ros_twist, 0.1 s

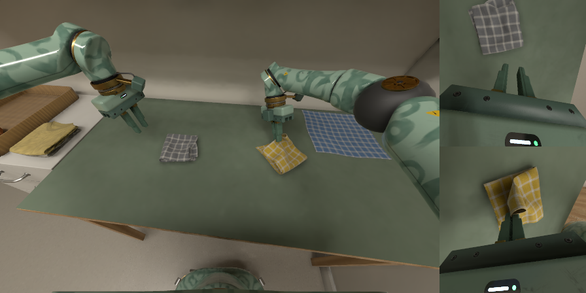R 571 -217 852, -46 -20 -87, -79 -37 50, 2. L 538 251 940, -4 -15 -99, -91 42 -3, 19. Base. Head 0 50. Camera 194 0 1253, 64 0 -77, 0 -100 0

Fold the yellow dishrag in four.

right_twist: {linear: {x: 0.025, y: 0.019, z: -0.017}, angular: {x: 0.00, y: 0.00, z: 0.00}}
right_gripper: {position: 0.000}
left_twist: {linear: {x: 0.000, y: 0.000, z: 0.000}, angular: {x: 0.00, y: 0.00, z: 0.00}}
left_gripper: {position: 0.019}
cmd_vel: {linear: {x: 0.000, y: 0.000}, angular: {z: 0.00}}
head: {pan: 0.00, tilt: 0.00}
